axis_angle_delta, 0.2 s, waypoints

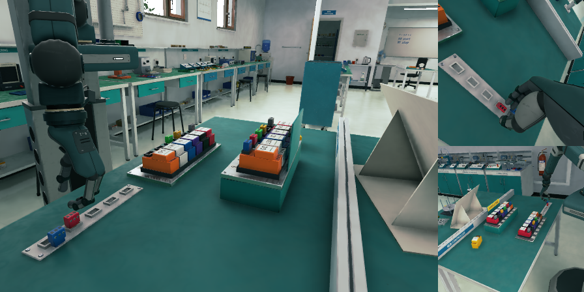R 558 -214 857, -42 -28 -86, 83 27 -50, 24, tips 15 27 124, 21 66 126, 4 66 125. Base. Camera 1078 -354 1128, -65 68 -34, 71 70 3

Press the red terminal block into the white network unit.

position: 0.2 -0.4 -1.2; rotation: 0.00 -1.00 -0.10 0.3; gripper: 2.5; thumb: 0.0 0.0 0.0; middle: 0.0 0.0 0.0
base: 0.0 0.0 0.0
